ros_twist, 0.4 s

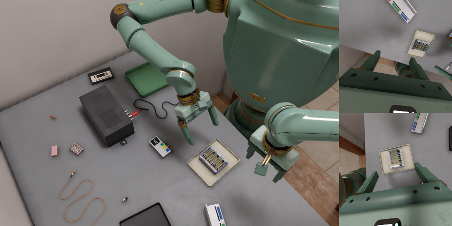R 385 -85 128, 14 53 -84, 97 -26 0, 100. L 440 123 217, -1 1 -100, -26 -97 -1, 80. Base. Camera 858 105 947, -47 -32 -82, -56 83 0

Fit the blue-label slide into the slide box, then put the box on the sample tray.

right_twist: {linear: {x: -0.001, y: -0.001, z: 0.014}, angular: {x: 0.00, y: 0.00, z: 0.00}}
right_gripper: {position: 0.100}
left_twist: {linear: {x: 0.000, y: 0.000, z: 0.000}, angular: {x: 0.00, y: 0.00, z: 0.00}}
left_gripper: {position: 0.080}
cmd_vel: {linear: {x: 0.000, y: 0.000}, angular: {z: 0.000}}
